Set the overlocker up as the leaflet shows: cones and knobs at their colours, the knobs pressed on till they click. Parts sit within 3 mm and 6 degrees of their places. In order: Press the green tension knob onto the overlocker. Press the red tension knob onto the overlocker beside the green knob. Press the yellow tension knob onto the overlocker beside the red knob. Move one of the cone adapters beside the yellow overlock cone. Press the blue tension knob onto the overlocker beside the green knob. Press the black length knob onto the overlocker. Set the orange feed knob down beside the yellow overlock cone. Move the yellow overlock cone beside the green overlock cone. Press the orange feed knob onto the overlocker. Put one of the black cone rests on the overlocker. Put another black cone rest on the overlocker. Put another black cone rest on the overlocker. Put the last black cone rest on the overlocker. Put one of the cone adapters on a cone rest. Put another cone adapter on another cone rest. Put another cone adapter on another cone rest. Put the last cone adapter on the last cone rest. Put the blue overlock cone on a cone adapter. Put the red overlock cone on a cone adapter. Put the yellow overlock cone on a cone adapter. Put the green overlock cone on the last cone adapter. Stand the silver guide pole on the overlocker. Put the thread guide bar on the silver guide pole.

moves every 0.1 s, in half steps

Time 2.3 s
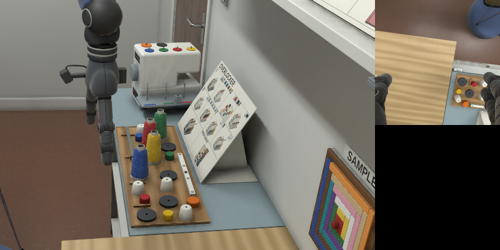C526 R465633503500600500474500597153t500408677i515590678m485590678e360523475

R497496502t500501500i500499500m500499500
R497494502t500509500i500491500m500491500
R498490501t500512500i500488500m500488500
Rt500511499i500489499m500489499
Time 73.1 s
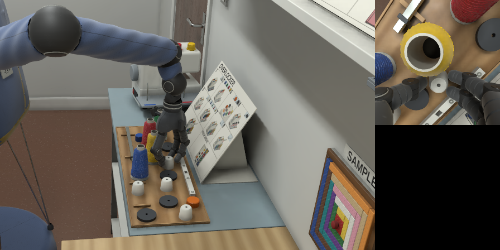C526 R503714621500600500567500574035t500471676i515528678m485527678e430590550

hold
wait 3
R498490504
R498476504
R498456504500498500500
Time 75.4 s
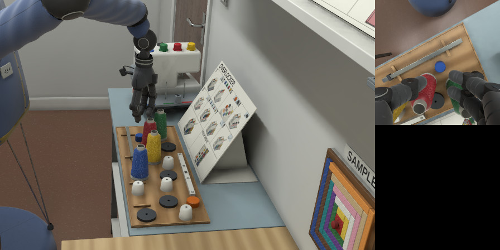C526 R477697662500600499533501594036t500470676i515528678m485529678e434574570

R492568506502492499500e529542498
R495546504502496499500e519530498
R497520502e509518495
hold
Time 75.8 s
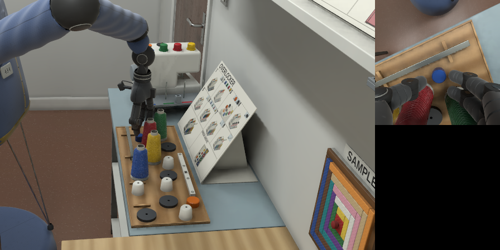C526 R476708663500600500529500596036t500470676i515528678m485529678e438580570

hold
hold
R500506503500504500500t500501500i500499500
R498516504500510500500t500506499i500496499m500496499
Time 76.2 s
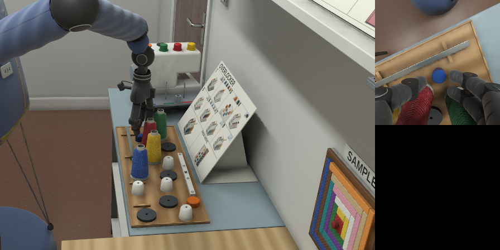C526 R476709663500600500530500595036t500470676i515528678m485529678e438581570

R498526504t500502500i500498500m500499500
R498530504t500507498i500494499m500494499
R497528502t500498501i500501501m500500501
R498518501m500501501
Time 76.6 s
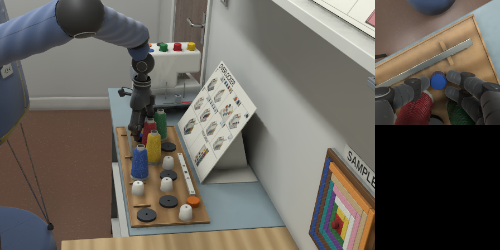C526 R476714663500600500533500594027t500475675i515524677m485525677e441585570

R498508501
hold
Rt500499500
hold
Rt500505500i500495500m500495500
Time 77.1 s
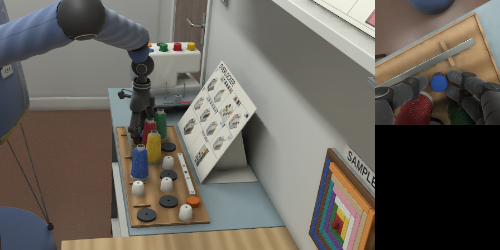C526 R476716663500600500533500594033t500472677i515527678m485527678e442586570

Ri500494500
Rt500505500i500494500m500494500
Rt500503499i500497499m500497499
Rt500512496i500491497m500492497
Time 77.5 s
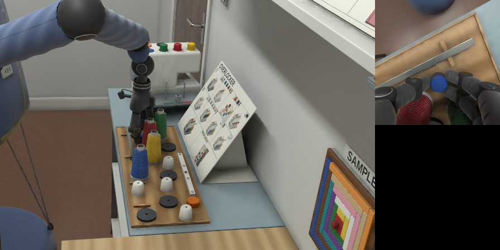C526 R476716663500600500533500594022t500477677i515522678m485521678e442586570

Rt500516494i500488496m500489496
Rt500514495
Ri500488496
Rt500511496
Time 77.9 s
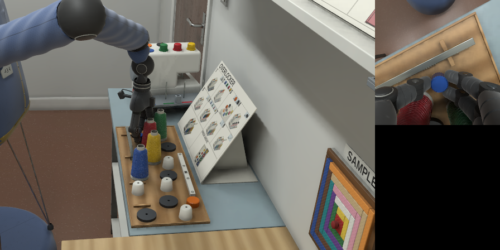C526 R476716663500600500533500594019t500479676i515521678m485519677e442586570

Ri500490497m500492498
R497494502t500510496m500493498
R498482504
R500466510t500509497i500491497m500493498e491480507
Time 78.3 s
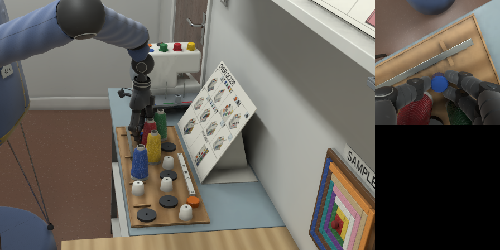C526 R476714663500600500533500594019t500479676i515521678m485520678e442585570

R502448529
R504432548m500494498
R506424559498498501500t500509497
R506422566500496500500e496456554
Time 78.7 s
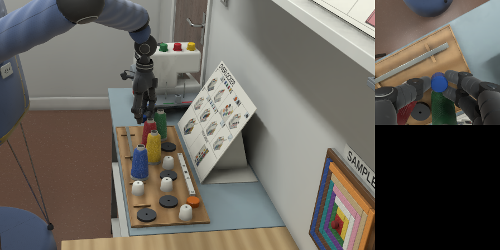C526 R478700673500600500532500595020t500479676i515521678m485520678e440577577

R509420569500496500500
R507420571500496500500t500510497i500490497m500493498
R507422571500496500500t500511496m500492497
R508422572500496500500t500512495i500489496m500491497e493460562
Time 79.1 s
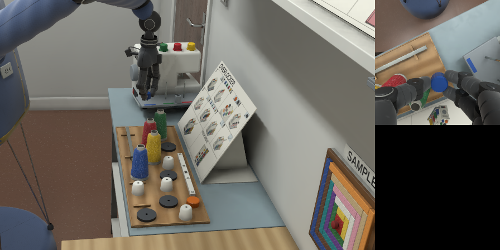C526 R480683688500600500529500596019t500479676i515521678m485520677e439568589

R508422572500496500500e491458566
R507422573500496500500t500511496e492462565
R507424573500496500500t500512496e492466565
R505424575500496500500e490468569
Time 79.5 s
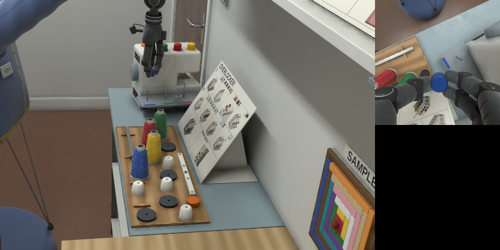C526 R482667704500600500527500596019t500479676i515521678m485520677e437558604

R505426578500496500500e487470571
R503430579500496500500e487472574
R498436585500496500500e474460584
R492444590e465454591
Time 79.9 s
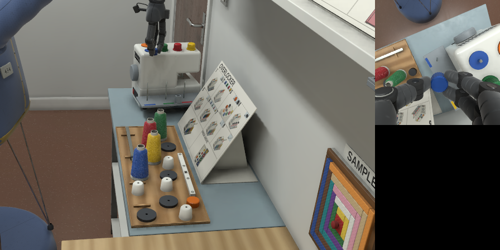C526 R483652721500600500524500597019t500479676i515521678m485520677e432550621

R482462593500498497500e477472584
R475484588e497496571
R478506569e510510551
R483518546e515514532
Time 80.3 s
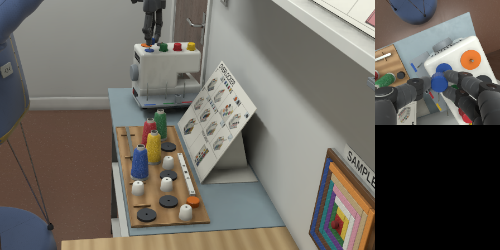C526 R478651738501600499523500597019t500479676i515521678m485520677e429547637

R490512523
R495502507
hold
hold
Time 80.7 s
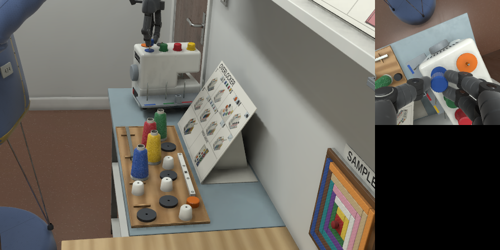C526 R478652739501600500523500597019t500479676i515521678m485520677e430548639

Rt500514494i500487495m500489496
R498502504t500524489i500480492m500482493
R498504504t500528486i500476490m500479491
R498504504m500478491
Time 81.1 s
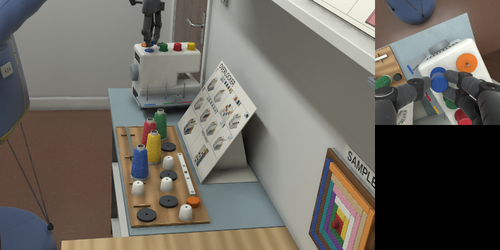C526 R478652740501600500523500597018t500480676i515520678m485519677e431548639

R498504504t500523490i500480492m500482493
R497506502t500519493i500482494m500485495
R497508502
R497508502t500519492
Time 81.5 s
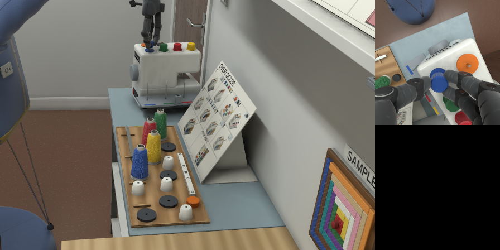C526 R478654740501600500523500597018t500479676i515520678m485519677e432549639

R497508502
R497508502
R497508502
R498508501
